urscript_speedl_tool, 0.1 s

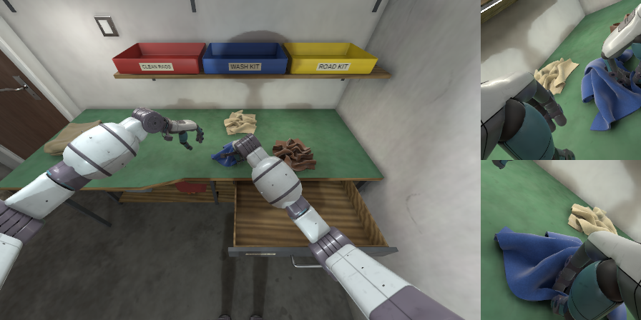R -10 645 568, 0 100 5, -15 -5 99, 2, tips 23 48 151, 30 69 153, 6 72 152. L -230 549 597, 9 99 10, -63 13 -77, 39, tips 21 -28 153, 30 -87 154, 6 -88 155. Base. Head 0 49. Camera 1465, 0 75 66, 100 0 0

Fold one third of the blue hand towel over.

speedl(in_tool([0.000, 0.000, 0.000, 0.00, 0.00, 0.00]), a=5) # right
rq_move(255) # right
set_thumb([0.000, 0.000, 0.000]) # right
set_index([0.000, 0.000, 0.000]) # right
set_middle([-0.002, -0.016, -0.001]) # right
speedl(in_tool([0.000, 0.000, 0.000, 0.00, 0.00, 0.00]), a=5) # left
rq_move(172) # left
set_thumb([0.000, 0.000, 0.000]) # left
set_index([0.000, 0.000, 0.000]) # left
set_middle([0.000, 0.000, 0.000]) # left
set_base([0.000, 0.000, 0.00])
set_head([0.00, 0.00])
